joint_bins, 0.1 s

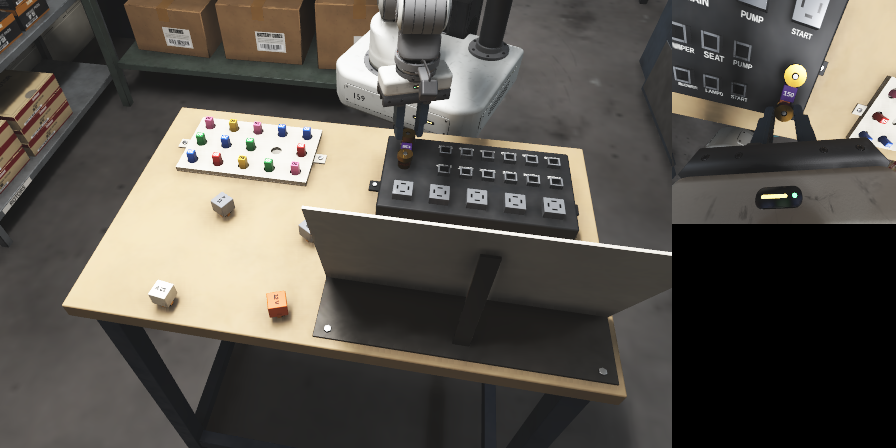R joints -29 4 141 0 36 167, 330 150 88, 0 0 -100, 67 -74 0, 26. Torso joints 483. Base. Camera 1002 433 679, -54 -36 -76, -53 85 -2

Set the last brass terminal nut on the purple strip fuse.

128 128 128 128 128 128 0 128 128 128 128
